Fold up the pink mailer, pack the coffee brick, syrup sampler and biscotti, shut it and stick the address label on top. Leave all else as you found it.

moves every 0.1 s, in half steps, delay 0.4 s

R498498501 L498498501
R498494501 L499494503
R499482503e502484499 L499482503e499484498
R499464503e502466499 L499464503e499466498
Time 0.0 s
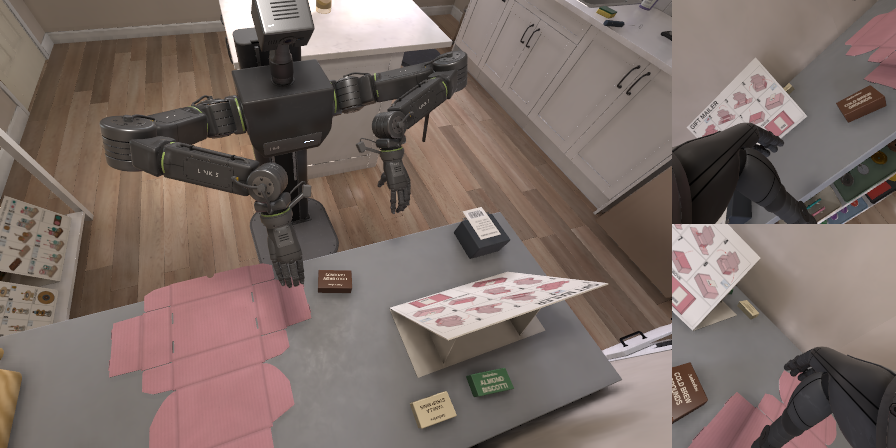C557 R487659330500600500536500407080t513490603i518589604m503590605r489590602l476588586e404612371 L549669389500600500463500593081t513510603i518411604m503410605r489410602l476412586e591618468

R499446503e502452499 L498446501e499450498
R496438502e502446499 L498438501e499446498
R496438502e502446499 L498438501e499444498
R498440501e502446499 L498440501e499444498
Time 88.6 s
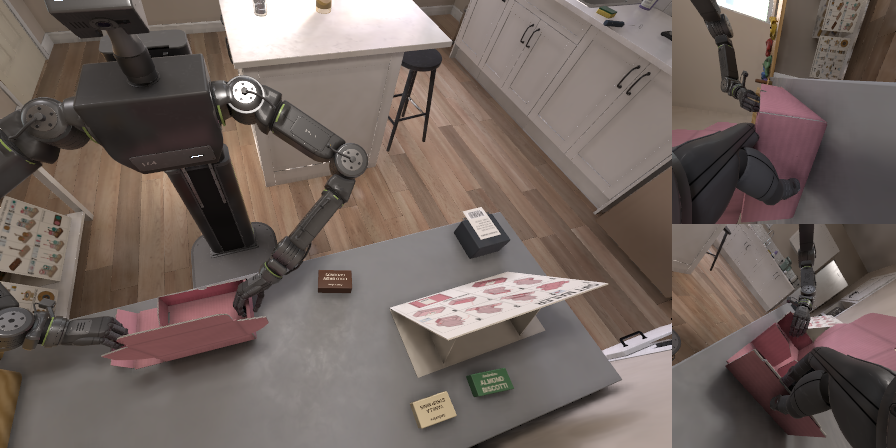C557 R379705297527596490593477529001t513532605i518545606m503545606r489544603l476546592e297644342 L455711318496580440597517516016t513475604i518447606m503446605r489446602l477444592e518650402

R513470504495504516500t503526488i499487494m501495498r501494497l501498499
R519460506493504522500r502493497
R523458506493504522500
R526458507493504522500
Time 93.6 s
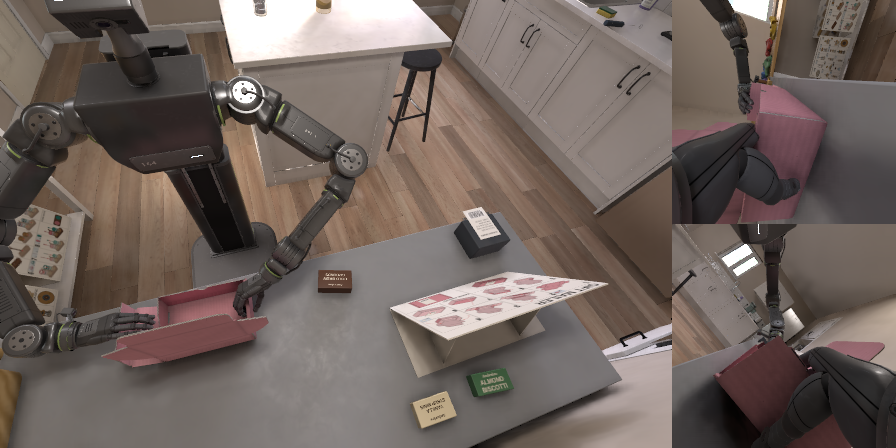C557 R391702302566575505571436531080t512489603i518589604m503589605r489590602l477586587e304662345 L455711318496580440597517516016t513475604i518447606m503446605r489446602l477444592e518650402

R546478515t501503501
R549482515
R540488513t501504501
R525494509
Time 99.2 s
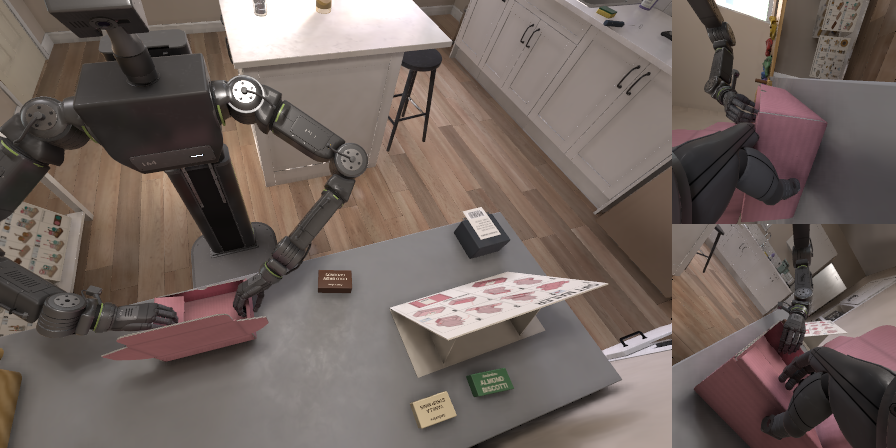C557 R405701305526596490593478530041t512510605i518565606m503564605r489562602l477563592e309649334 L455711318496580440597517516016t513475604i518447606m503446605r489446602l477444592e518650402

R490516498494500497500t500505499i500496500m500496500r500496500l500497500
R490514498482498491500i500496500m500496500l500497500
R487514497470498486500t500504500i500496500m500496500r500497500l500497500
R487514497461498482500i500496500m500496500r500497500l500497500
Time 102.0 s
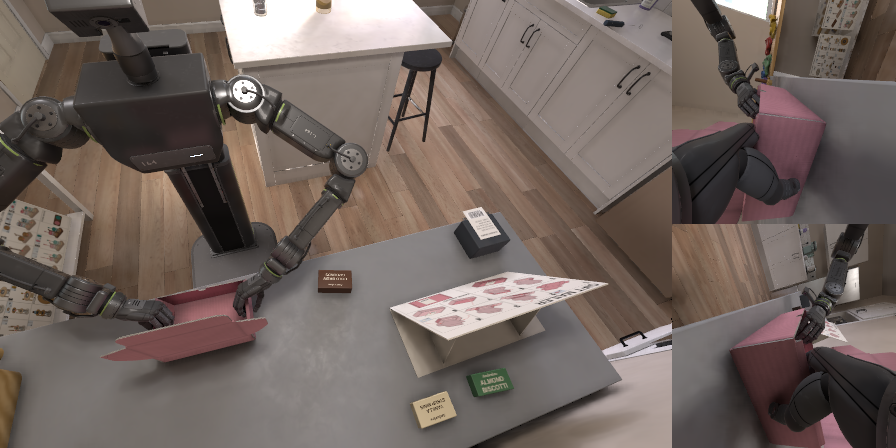C557 R402709303532581452592485536017t512525604i518555606m503553606r489551602l477547592e302649339 L455711318496580440597517517016t513475604i518447606m503446605r489446602l477444592e518650402

R500504500r500496499
R500504500500500500500t505526488m500489495
R500506500l502495498
R500508500
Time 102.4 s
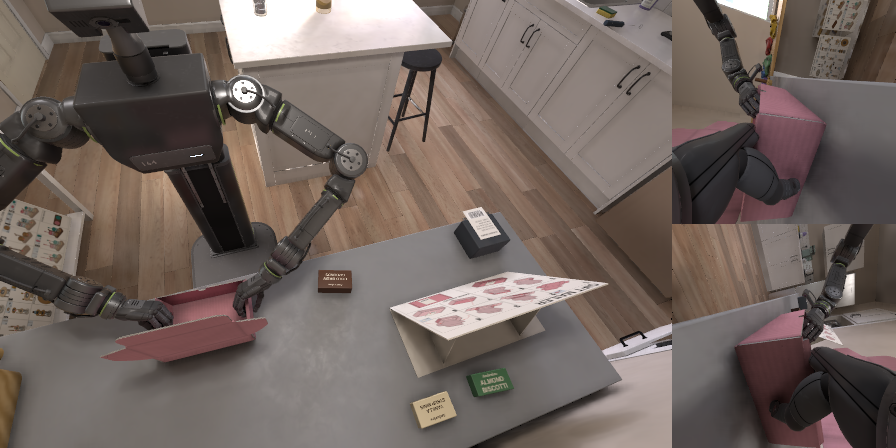C557 R401709303535579450591483537011t513528603i517552605m504551606r490550602l476548592e302649340 L455711318496580441597517517016t513475604i518447606m503446605r489446602l477444592e518650402

R500512500
R500516500
R500518500
R500522500
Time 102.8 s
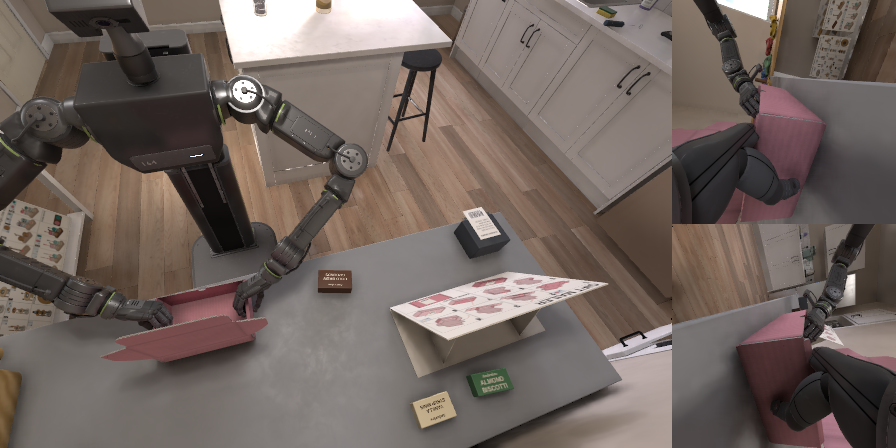C557 R401709303535579450591484538009t512528603i516551605m503550606r489549602l476548592e302649340 L455711318496580441597517517016t513475604i518447606m503446605r489446602l477444592e518650402

Rt505525489i500485494r501496498l502497499
hold
hold
hold
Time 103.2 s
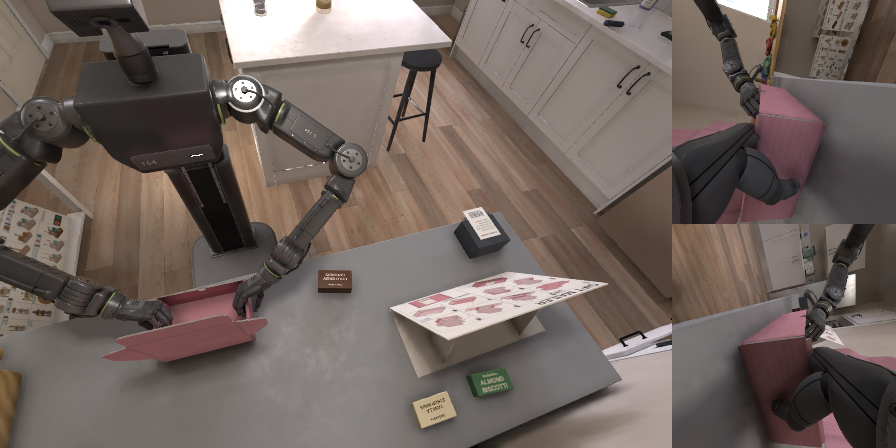C557 R401710303535579450591484538007t511529602i516549604m503549605r489549602l476548592e302649340 L454711318496580441597517517016t513475604i518447606m503446605r489446602l477444592e518650402

Rt506521490i501488495m501493497r500498499l502497499
R503520501t505518492i501490496m501494497
R503524501t505516494i501491497
Rt505514495i500492497m500495498r500499500
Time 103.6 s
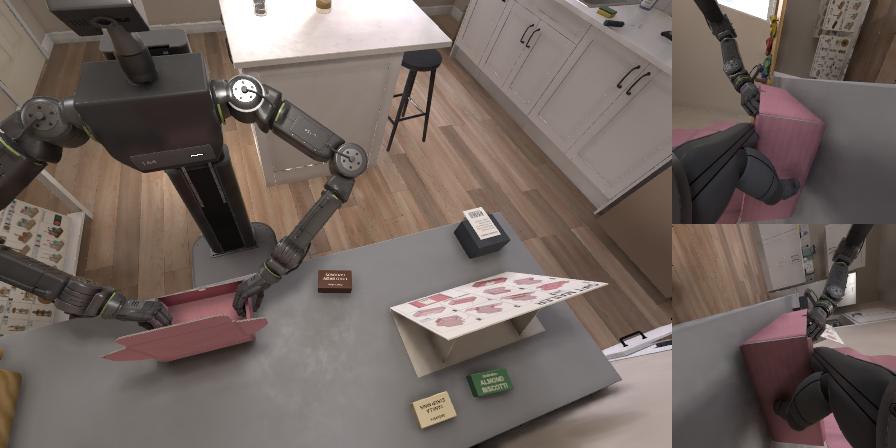C557 R401710303534580450591484537003t510531602i516546604m503547604r490548601l476549592e302649340 L454711318496580441597517517016t513475604i518447606m503446605r489446602l477444592e518650402

Rt504513496i500493497l501498499
R503526501
Rt504512496
Ri499494497m500496498
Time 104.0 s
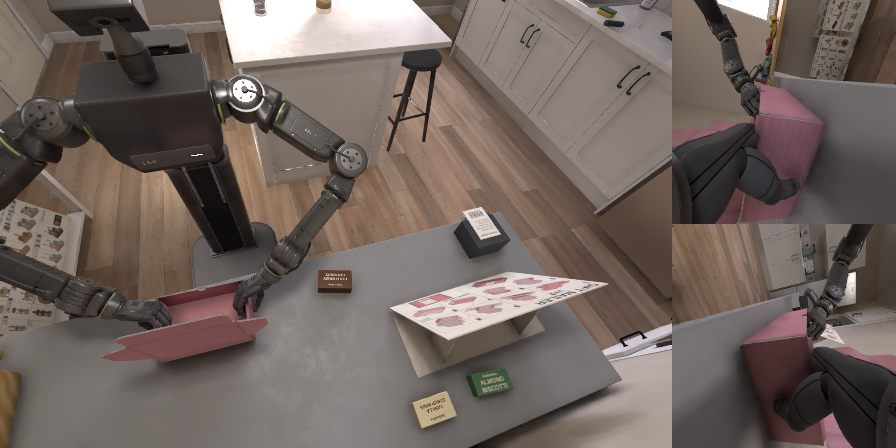C557 R401710303534580450592484537003t510531601i518547604m504547604r490548601l476549592e302650340 L454711319496580441597517517016t513475604i518447606m503446605r489446602l477444592e518650402

R503524501i499494498
hold
Rt504511496l502498500
hold
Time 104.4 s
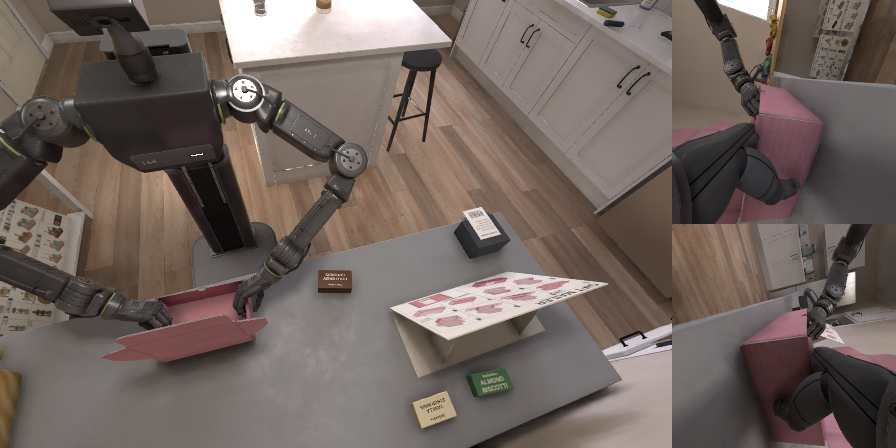C557 R401711303534580450592483537004t510530602i518546604m503547605r489548602l475549592e302650340 L455711319496580441597517517016t513475604i518447606m503446605r489446602l477444592e518650402

Rt505511497
hold
hold
hold
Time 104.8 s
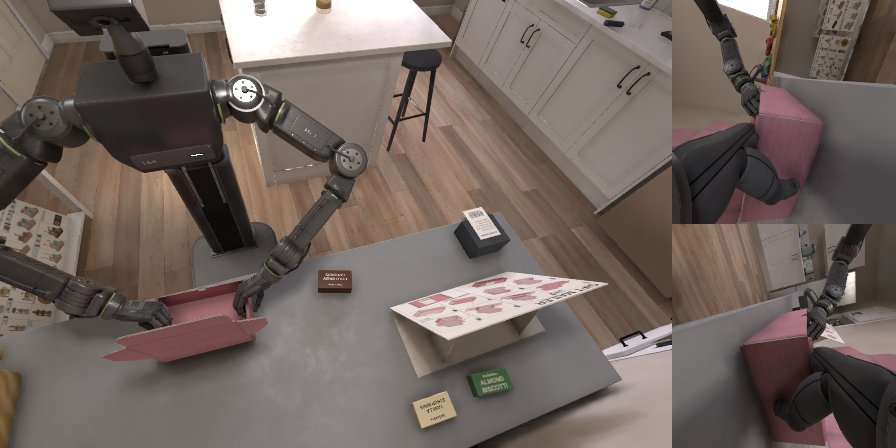C557 R401711303534580451592483537004t510530602i517547604m503547604r489548602l476549592e302650340 L454711319496580441597517517016t513475604i518447606m503446605r489446602l477444592e518650402

hold
hold
Rt503509497i500496498m500497499
R503524501t501503499i500499499m500499499l500499500
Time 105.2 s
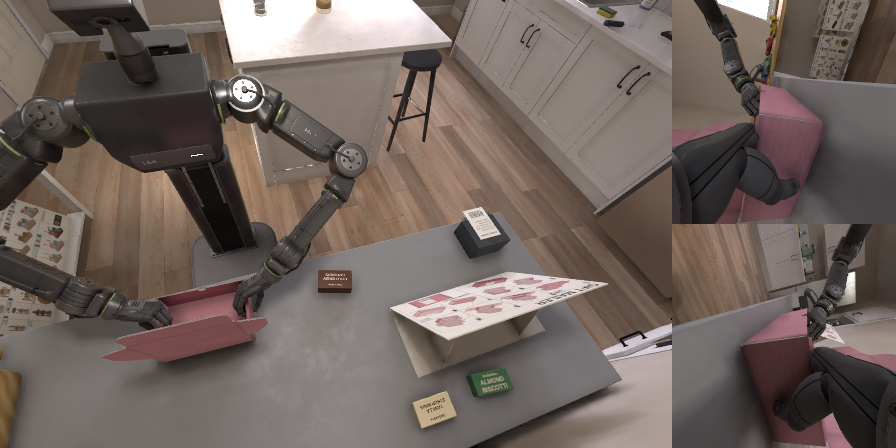C557 R401711303534580451592483537004t510529602i517546604m503547604r489548602l476549592e302650340 L454711318496580441597517517016t513475604i518447606m503446605r489446602l477444592e518650402

Rt500499500i500501500m500501500r500501500l500501500
R503524501
R503524501
hold
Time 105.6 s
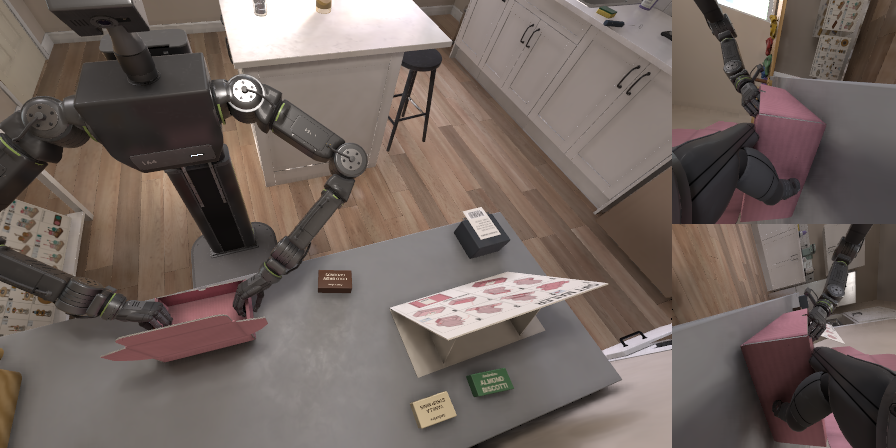C557 R401711303534580451592483537005t510529602i517546604m503547604r489548602l476549592e302650340 L454711318496580441597517517016t513475604i518447606m503446605r489446602l477444592e518650402

R502524499t501502500
R500524500
Rt501503499
hold
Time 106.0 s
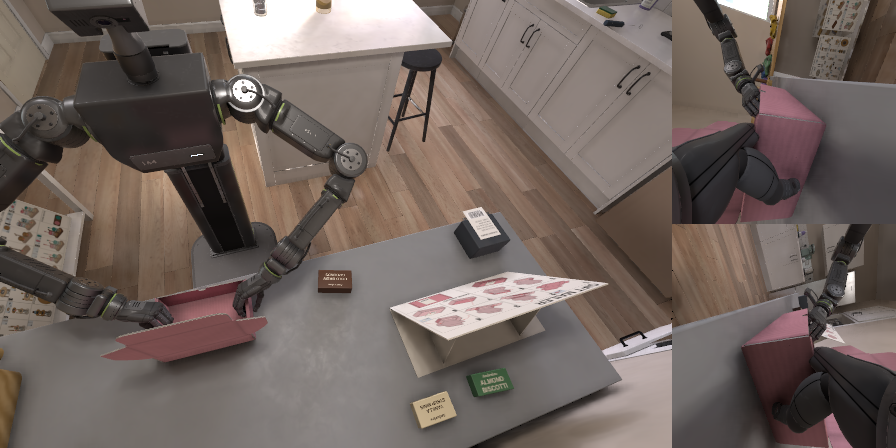C557 R401711303534581452591483536008t509527602i517547604m503548604r489549602l476550592e303650340 L454711318496580441597517517016t513475604i518447606m503446605r489446602l477444592e518650402

Rt501504499
hold
Rt502504499
R502518499t502503499i500501500m500501500r500501500l500501500
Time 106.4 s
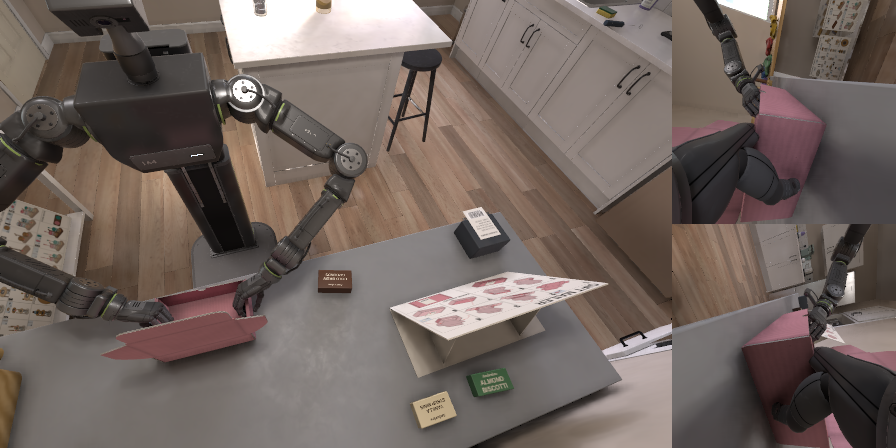C557 R401711303534581452591483537008t509527603i517547604m503548604r489549602l476550592e303650340 L454711318496580441597517517016t513475604i518447606m503446605r489446602l477444592e518650402

R502510499
R502504499
R502502499
R502500499
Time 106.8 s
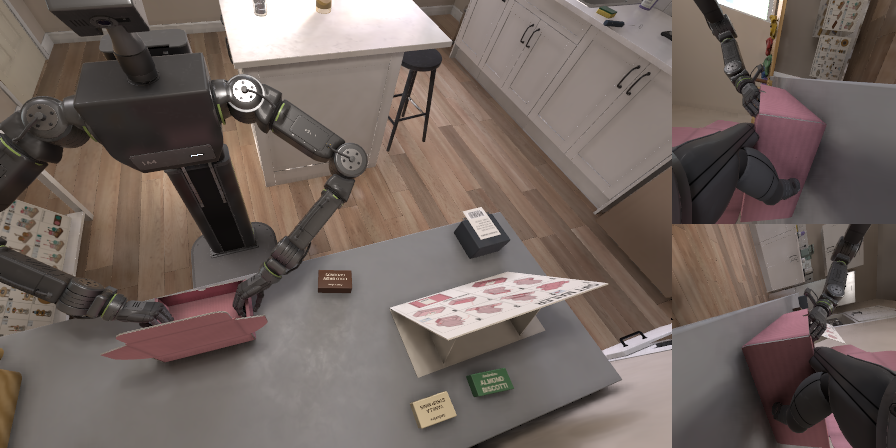C557 R401711303534581452592483536008t509527602i517547604m503548604r489549602l476550592e303650340 L454711318496580441597517517016t513475604i518447606m503446605r489446602l477444592e518650402

hold
R501500502
hold
hold
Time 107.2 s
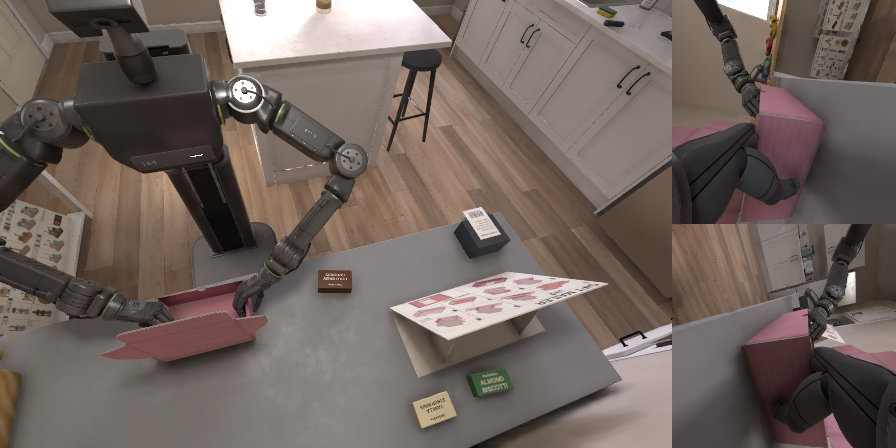C557 R401711303534580451591483537009t510527602i517548604m503549604r489550602l476551592e302650340 L454711318496580441597517517016t513475604i518447606m503446605r489446602l477444592e518650402

hold
R503498501t500496500i500507500m500508500r500508500l501507500 L502514504t500506500i500494500m500494500r500494500l500494500
R503496501t501490502i500511501m500512501l500511500 L502510504t500508500i500492500m500492500r500492500l500492500
R503492501t502487502i500511501r500509500l500508500 L502506504
